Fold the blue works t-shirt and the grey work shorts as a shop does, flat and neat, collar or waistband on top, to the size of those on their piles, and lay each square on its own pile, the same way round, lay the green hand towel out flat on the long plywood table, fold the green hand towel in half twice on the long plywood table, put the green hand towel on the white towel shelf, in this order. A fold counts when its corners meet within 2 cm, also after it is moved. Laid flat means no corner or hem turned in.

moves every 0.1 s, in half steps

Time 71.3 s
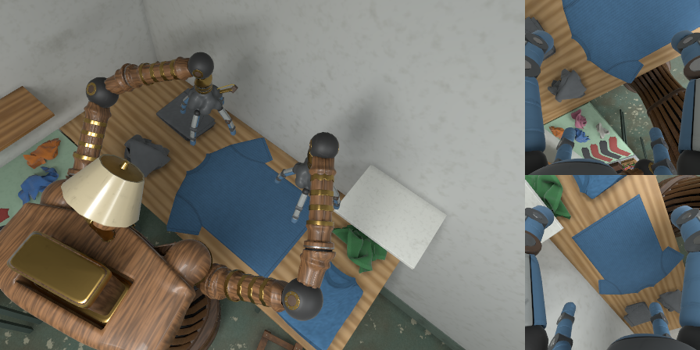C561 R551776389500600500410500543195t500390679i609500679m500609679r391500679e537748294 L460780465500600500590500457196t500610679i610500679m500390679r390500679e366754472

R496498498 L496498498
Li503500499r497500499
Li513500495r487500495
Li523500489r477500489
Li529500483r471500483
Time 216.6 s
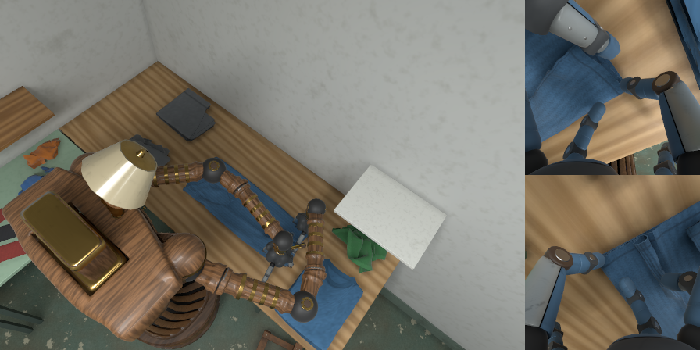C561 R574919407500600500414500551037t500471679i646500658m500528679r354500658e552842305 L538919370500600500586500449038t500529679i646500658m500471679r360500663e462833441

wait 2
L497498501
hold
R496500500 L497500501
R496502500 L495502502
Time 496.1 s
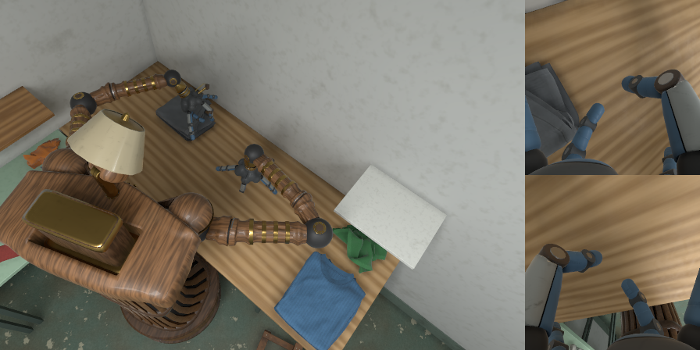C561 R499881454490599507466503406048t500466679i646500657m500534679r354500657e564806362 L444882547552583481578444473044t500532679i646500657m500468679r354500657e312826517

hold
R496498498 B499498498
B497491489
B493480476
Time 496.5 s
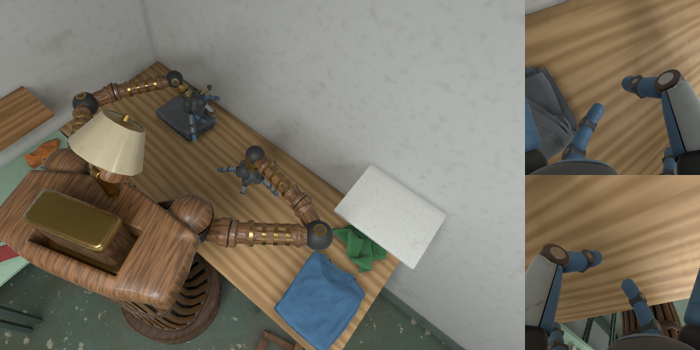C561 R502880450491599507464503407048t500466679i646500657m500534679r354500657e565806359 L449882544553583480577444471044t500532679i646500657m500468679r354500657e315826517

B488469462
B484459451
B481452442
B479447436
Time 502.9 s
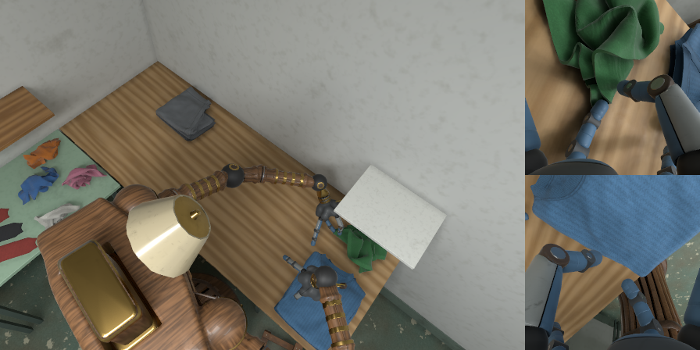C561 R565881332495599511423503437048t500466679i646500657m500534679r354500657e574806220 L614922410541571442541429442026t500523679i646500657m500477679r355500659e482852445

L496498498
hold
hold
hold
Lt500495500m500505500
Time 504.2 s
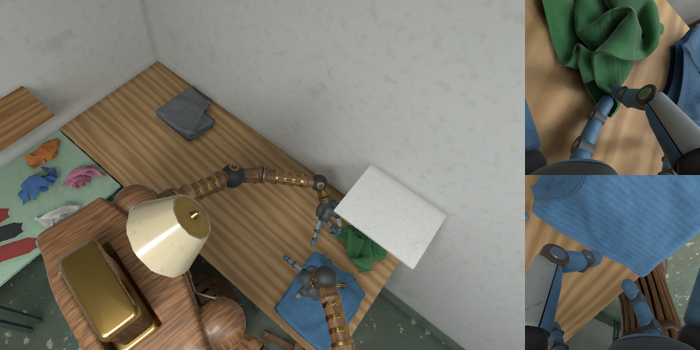C561 R565881332495599511423503437048t500466679i646500657m500534679r354500657e574806220 L614922409541571442541429442003t500511680i646500657m500488680r354500658e482852445

Lt500494499m500507500
Lt500492500m500509500
Lt500492499m500510498
Lt500485491i498500502m500526488r503500503
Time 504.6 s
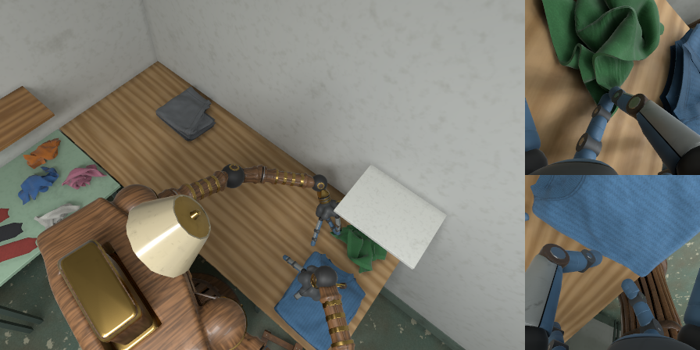C561 R565881332495599511423503437048t500466679i646500657m500534679r354500657e574806220 L614922409541571442541429442000t500506681i646500657m500492683r354500658e482852445

Lt500475481i496500504m500542472r508500506
Lt500467473i492500506m500553458
Li492500506r508500506
Li492500506r508500506
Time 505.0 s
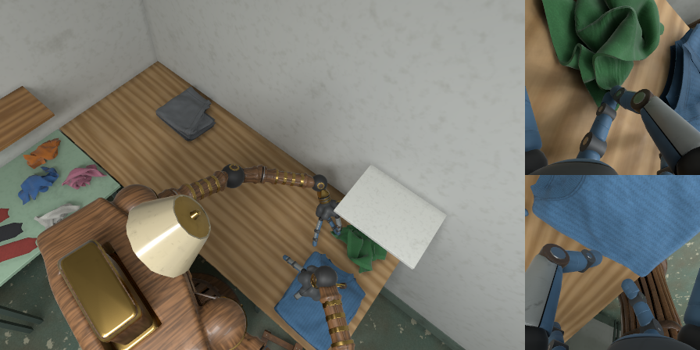C561 R565881332495599511423503437048t500466679i646500657m500534679r354500657e574806220 L614922409541571442541429442000t500509681i637500664m500497680r364500665e482852445

L496498498i492500505r508500505
Li492500505r508500505
Li492500505r508500505
L498498499i493500504r508500505
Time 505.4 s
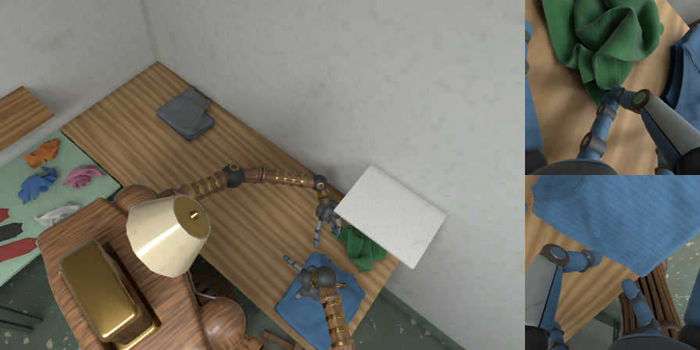C561 R565881332495599511423503437048t500466679i646500657m500534679r354500657e574806220 L614922409541571442541429442000t500509681i628500670m500497680r374500672e482852445

Li493500504r509500505
L496498498i493500504r508500504
L496498498r506500503
Li495500503r504500502
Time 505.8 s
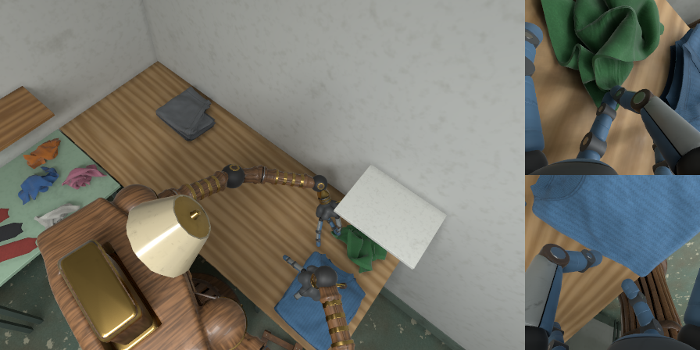C561 R565881332495599511423503437048t500466679i646500657m500534679r354500657e574806220 L614922409541571442541429442000t500509681i620500674m500497680r383500676e482852445

L498498499i495500503
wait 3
Li499500500
hold
hold
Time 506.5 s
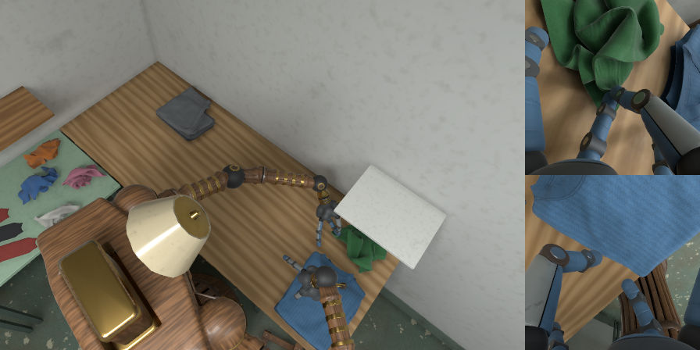C561 R565881332495599511423503437048t500466679i646500657m500534679r354500657e574806220 L614922409541571442541429442000t500509681i615500677m500497680r384500677e482852445

L491494505
L483488514
L471480527
L462472538
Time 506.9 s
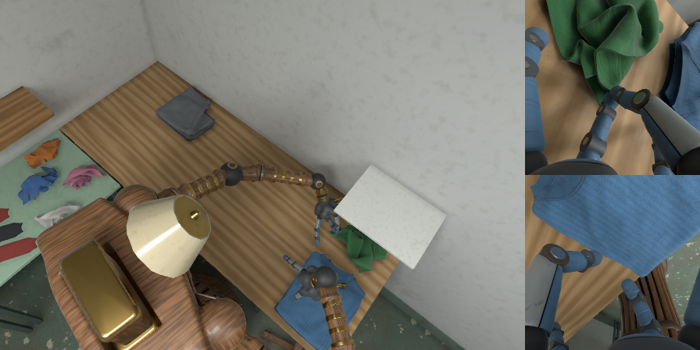C561 R566881332495599511423503437048t500466679i646500657m500534679r354500657e574806220 L611920412541571442541429442000t500509681i615500677m500497680r384500677e479852449

L457470542
L461472540
L470478528
L481486518t500497498i508500497m500499500r493500496
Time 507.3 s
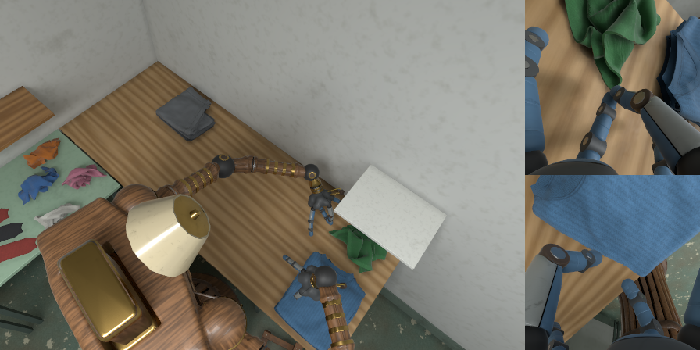C561 R565880332495599511423503437048t500466679i646500657m500534679r354500657e574806220 L603915420541571442541429442000t500509681i615500677m500497680r384500677e470851457

L490492507i517500491m500497499r483500491
Li521500488m500497498r479500488
Li518500488r482500488
Lt500491495i505500496m500511492r495500496
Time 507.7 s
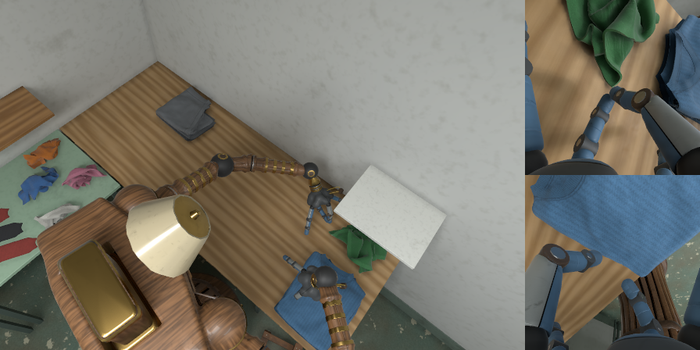C561 R566881332495599511423503437048t500466679i646500657m500534679r354500657e574806220 L602914421541571442541429442000t500507680i637500665m500491681r363500665e470851458

Lt500492495i492500505m500514492r508500505
Lt500494497i492500506m500511494r508500506
Lt500498499i492500505m500506497r508500505
Lt500499499i497500502m500505497r503500502
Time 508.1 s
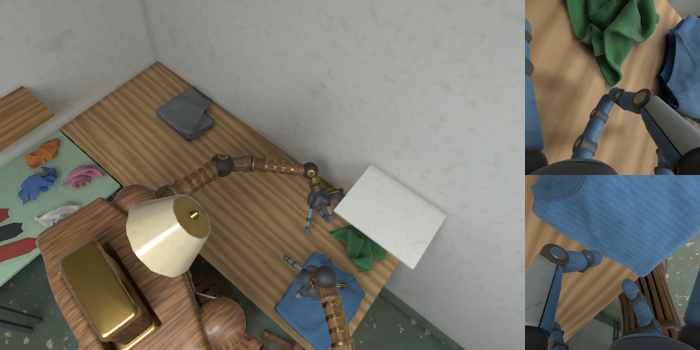C561 R565881332495599511423503437048t500466679i646500657m500534679r354500657e574806220 L602914421541571442541429442000t500506679i630500670m500491681r370500670e470851458

Lt500500499i504500497m500504497r496500497
Li510500493r491500494
Lt500497498m500506496
Lt500497498i504500498r497500497
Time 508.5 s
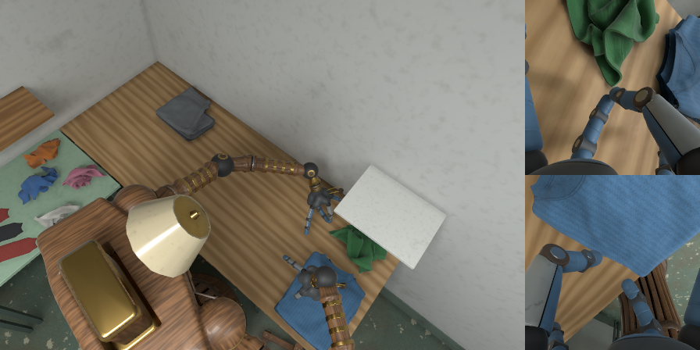C561 R565881332495599511423503437048t500466679i646500657m500534679r354500657e574806220 L602914421541571442541429442000t500507679i636500665m500491680r364500666e470851458

L499498497t500503499i503500498m500500498r497500498
L501498494502500501500t500514501i505500496m500489500r493500495
L503498488505498504500t500520501i505500495m500482500r491500493
L507496484507496505500i510500492m500483501
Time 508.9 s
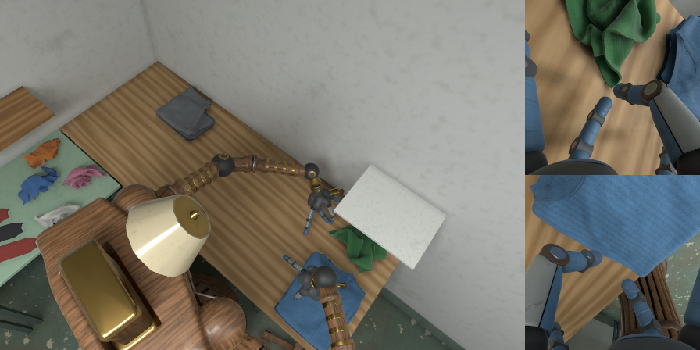C561 R565881332495599511423503437048t500466679i646500657m500534679r354500657e574806220 L603914420540572443542431442017t500520679i638500664m500483679r357500660e471850457

L511496479508496506500t500508500i508500493
L513500475512496507500
L513500475512494507500
L515498476512494507500
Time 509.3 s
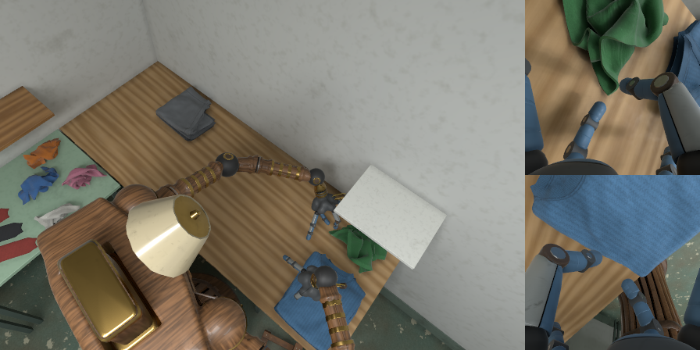C561 R565881332495599511423503437048t500466679i646500657m500534679r354500657e574806220 L607915415538578451548438438035t500527679i644500660m500472679r354500658e476845455

L512500477511494509500t500499500m500501500
L512500477511494509500
L511504481512494507500
L511502481510496507500
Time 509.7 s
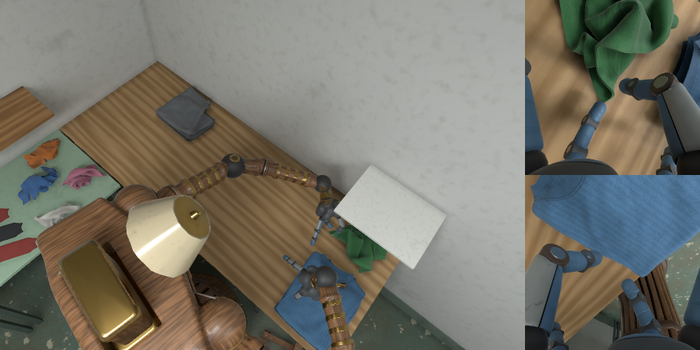C561 R565881332495599511423503437048t500466679i646500657m500534679r354500657e574806220 L610916410534585459555447436034t500527679i644500660m500473679r354500658e483839451

L508508482507498503500
L508514482
L506518487
L503520493
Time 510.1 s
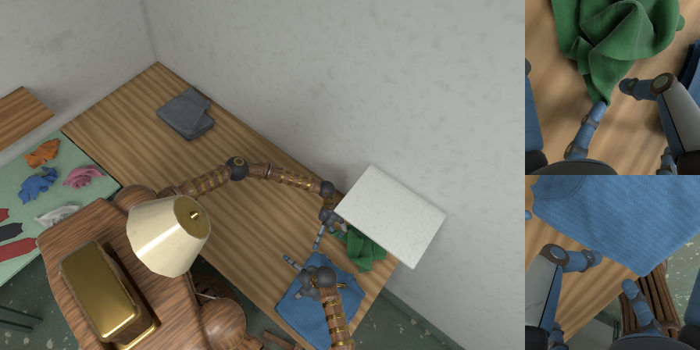C561 R565881332495599511423503437048t500466679i646500657m500534679r354500657e575806221 L613919407533586462556450434034t500526679i644500660m500473679r354500658e487839446

L500520496
L499516497
L498510499500500500500
L498504499
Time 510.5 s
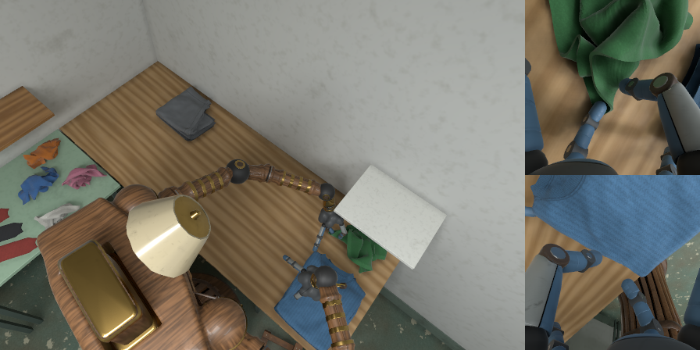C561 R565881332495599511423503437048t500466679i646500657m500534679r354500657e574806220 L613923406533586462557450435034t500526679i644500660m500473679r354500658e488841444

L496500500
hold
Lm499499500
hold
hold
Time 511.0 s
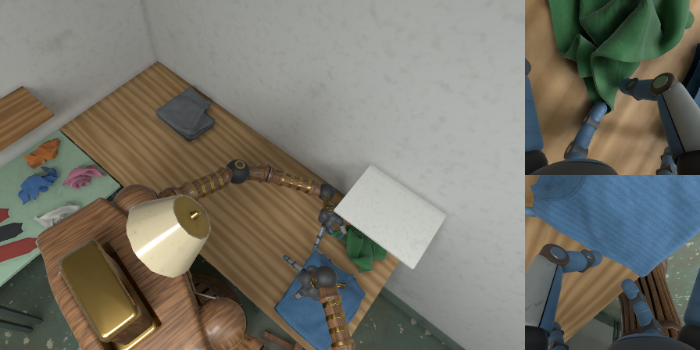C561 R565881332495599511423503437048t500466679i646500657m500534679r354500657e574806220 L613923406533587462557450435033t500527679i644500660m500474679r354500658e488841444

L495498502m500499500
L491498505
L487498510
L483498514m500498500
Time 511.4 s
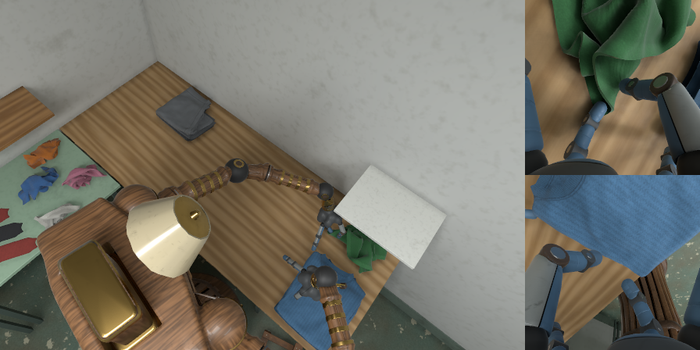C561 R565881332495599511423503437048t500466679i646500657m500534679r354500657e574806220 L611923408533587462557450434033t500527679i644500660m500474679r354500658e486841446

L475498522
L471498527
L470498528
L471496527
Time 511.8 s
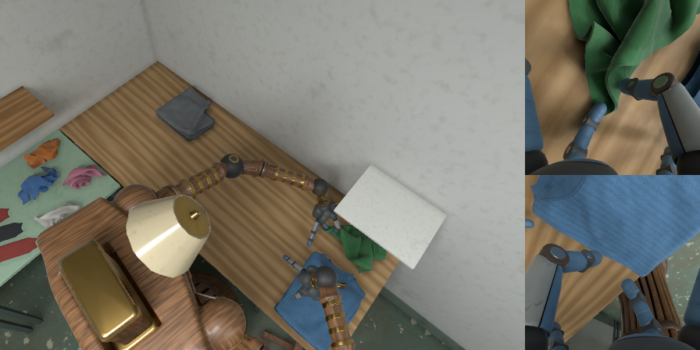C561 R565881332495599511423503437048t500466679i646500657m500534679r354500657e574806220 L606923414533586462557450435034t500527679i644500660m500473678r354500658e481842452

L469498526m500499501
L469498526
L470498528m500500501
L470498528
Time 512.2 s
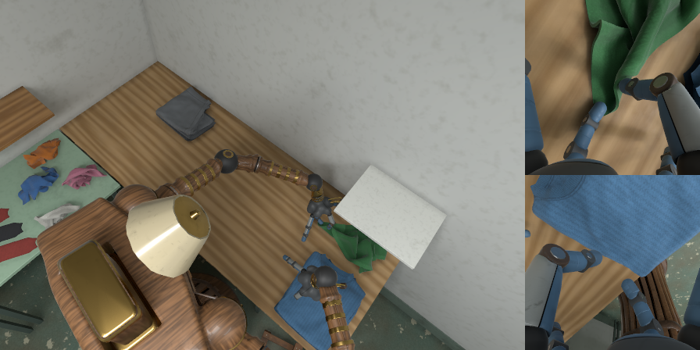C561 R565881332495599511423503437048t500466679i646500657m500534679r354500657e574806220 L599923419533586462556450435034t500527679i644500660m500473679r354500658e474842457

L469498526
L469498526
L471498527
L471498527
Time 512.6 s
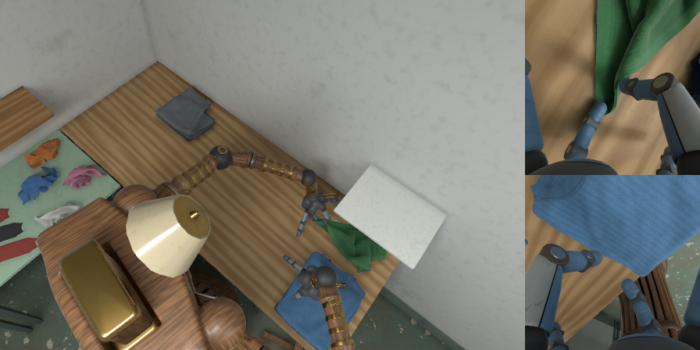C561 R565881332495599511423503437048t500466679i646500657m500534679r354500657e574806220 L593923425533586462556450434033t500527679i644500660m500474679r354500658e468842462

L475498522
L479498517
L484498511m500498500
L490498507
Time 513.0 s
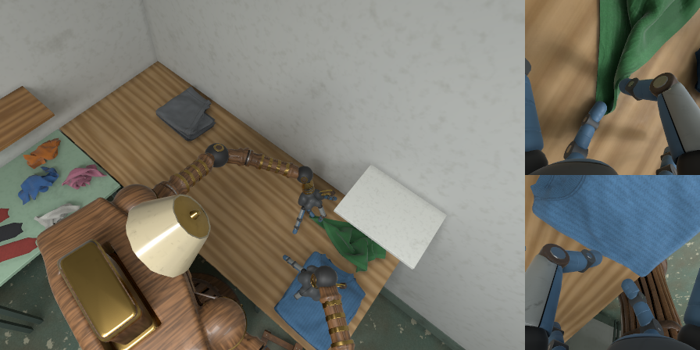C561 R565881332495599511423503437048t500466679i646500657m500534679r354500657e574806220 L590923429533586462556450435034t500527679i644500660m500473679r354500658e464842465

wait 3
L497498501
hold
L496496500t500501500m500498501
L496492500
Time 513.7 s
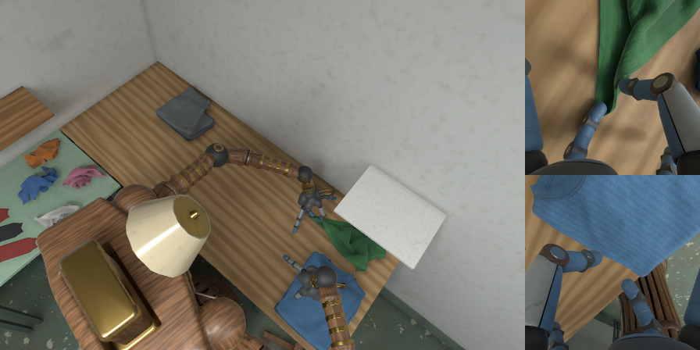C561 R565881332495599511423503437048t500466679i646500657m500534679r354500657e574806220 L589923429533586462556450435034t500527679i644500660m500473679r354500658e464842466

L496484500
L494474499
L493470501501494503500
L493474501504486506500
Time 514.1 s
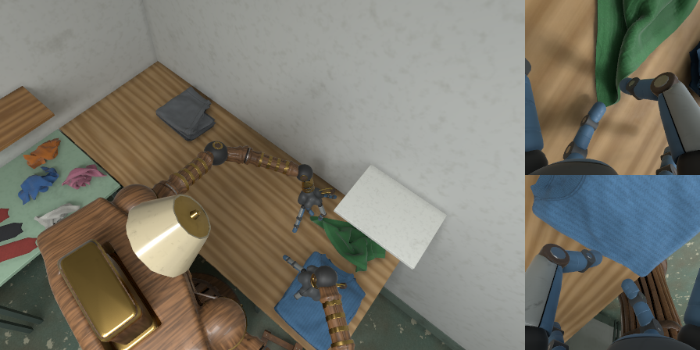C561 R565881332495599511423503437048t500466679i646500657m500534679r354500657e574806220 L589919429533587463558451435036t500527679i644500660m500472679r354500658e463839467

L493482501507478510500
L496486500510472513500m500501500
L494488499509470515500
L496490500509470515500
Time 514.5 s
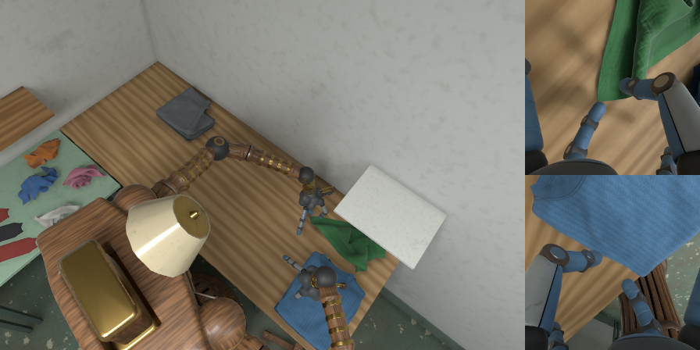C561 R565881332495599511423503437048t500466679i646500657m500534679r354500657e574806220 L588916430531592475575460446036t500527679i644500660m500472679r354500658e465831468

L496490498511470516500
L496492498511468516500
L496494500510468513500
L496496498510470513500
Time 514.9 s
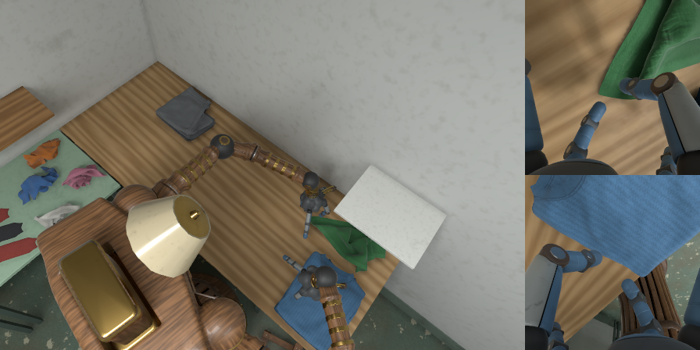C561 R566881332495599511423503437048t500466679i646500657m500534679r354500657e574806220 L587915430525596488589473464036t500527679i644500660m500472679r354500658e471823465

L498496499507468514500
L500496500504468515500
L498498499501468513500
L496498498500466511500
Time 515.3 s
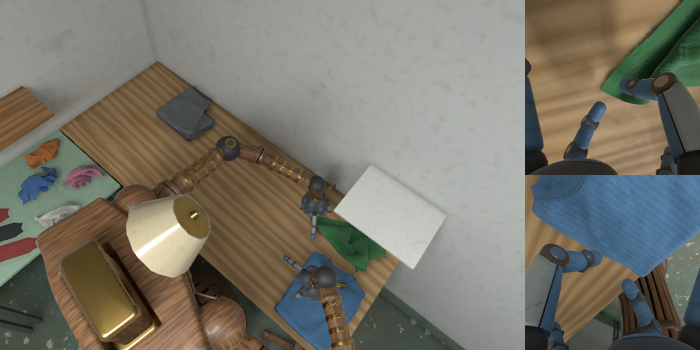C561 R566881332495599511423503437048t500466679i646500657m500534679r354500657e574806220 L587915430516599496598484487036t500527679i644500659m500472679r354500658e478820460

L496498498500466511500
L498498499501466512500
L499498497501466512500
L499496497500466511500
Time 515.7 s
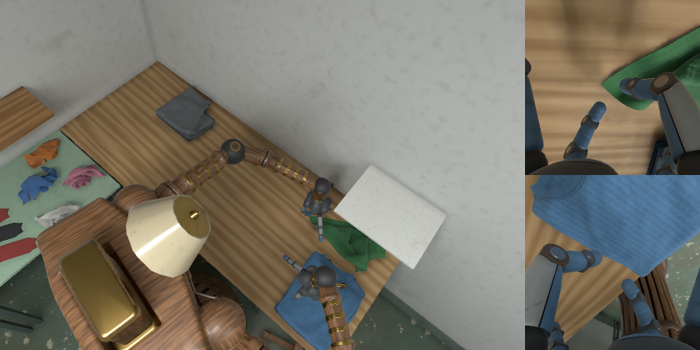C561 R565881332495599511423503437048t500466679i646500657m500534679r354500657e574806220 L587915430507600499599493514036t500527679i644500659m500472679r354500658e483819455

L498498499500470509500
L497498501500476509500
L496498498499484506500
L498498499501490503500
